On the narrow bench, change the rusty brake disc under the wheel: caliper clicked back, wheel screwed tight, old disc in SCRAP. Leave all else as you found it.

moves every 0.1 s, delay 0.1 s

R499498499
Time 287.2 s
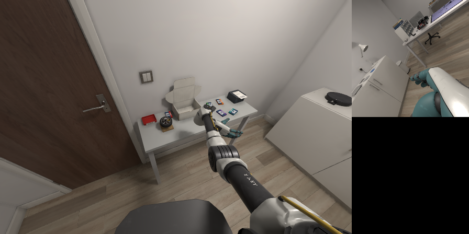C544 R590640372589525538537510408096t515488623i521606624m504606625r487607622l472604602e542607302 E494544

hold
R501497499500499499500
R503496499500498497500
R505494500499498496500
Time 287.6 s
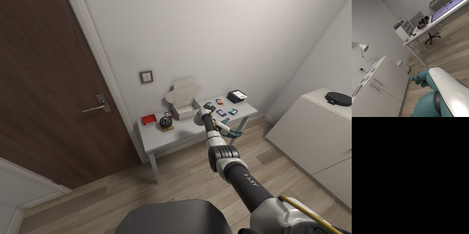C544 R590640373589523539538509408096t515488623i521606624m504606625r487607622l472604602e542607301 E494544

R506493501499497494500
R509491501498496493500
R510491501497495491500
R511487503497494489500
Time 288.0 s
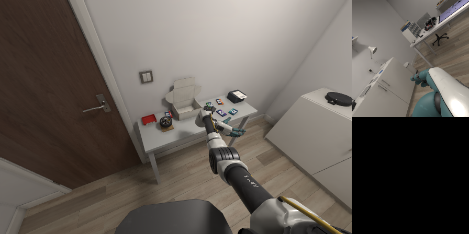C544 R594637374589516543544502410096t515488623i521606624m504606625r487607622l472604602e543609300 E494544

R511486504496493487500
R512484503495492485500
R511482504494492484500
R510479504493491482500
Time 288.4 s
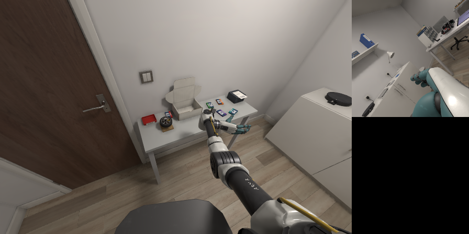C544 R599631376585502552552487416096t515488623i521606624m504606625r487607622l472604602e544612297 E494544

R508477505492491481500
R505476505490491479500
R502474506489491477500
R498475506487491475500
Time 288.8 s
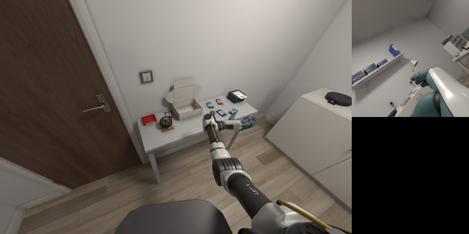C544 R601623379578489562555464424096t515488623i521606624m504606625r487607622l472604602e546616293 E494544

R494474506486492473500
R489475506485492472500
R485476506484492470500
R480479507483493469500
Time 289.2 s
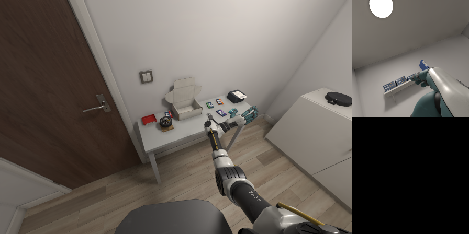C544 R598613383563477574543432441096t515488623i521606624m504606625r487607622l472604602e549621287 E494544

R476481507481493467500
R474484508480492465500
R475489507479490466500
R478494507479489470500
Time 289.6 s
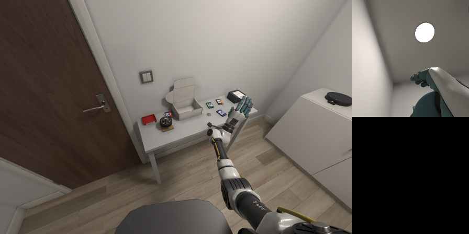C544 R588606387543474586509406467096t515488623i521606624m504606625r487607622l472604602e553626278 E494544

R483498506478488475500
R489500504479488481500
R493500502480489487500
R495501500480489492500
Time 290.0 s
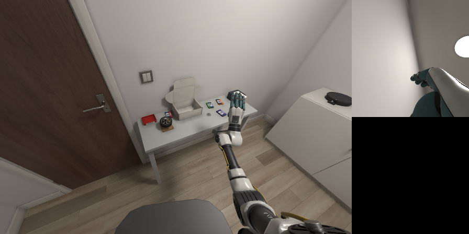C544 R581607390522491597481402495096t515488623i521606624m504606625r487607622l472604602e562629268 E494544

R495501497480489495500
R495502495479489496500
R494503492479490497500
R492504490479492498500
